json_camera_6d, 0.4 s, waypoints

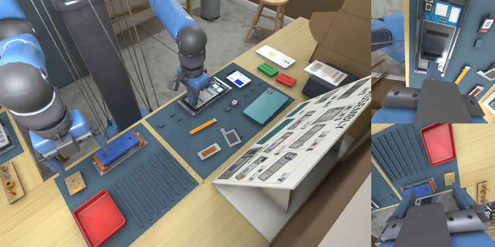R -240 78 512, 4 60 80, -83 46 -30, 94. L 26 -81 745, 4 60 80, 65 59 -47, 0. Base. Camera 581, -4 -60 -80
{"right": {"position": [-0.240, 0.078, 0.512], "rotation": [0.548, 0.654, -0.521, -0.835, 0.462, -0.299], "gripper": 0.094}, "left": {"position": [0.026, -0.081, 0.745], "rotation": [0.757, -0.544, 0.362, 0.652, 0.591, -0.474], "gripper": 0.000}, "base": [0.000, 0.000, 0.000]}

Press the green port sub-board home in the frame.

{"right": {"position": [-0.239, 0.078, 0.512], "rotation": [0.548, 0.654, -0.521, -0.835, 0.462, -0.299], "gripper": 0.094}, "left": {"position": [0.027, -0.073, 0.757], "rotation": [0.757, -0.544, 0.362, 0.652, 0.591, -0.474], "gripper": 0.000}, "base": [0.000, 0.000, 0.001]}
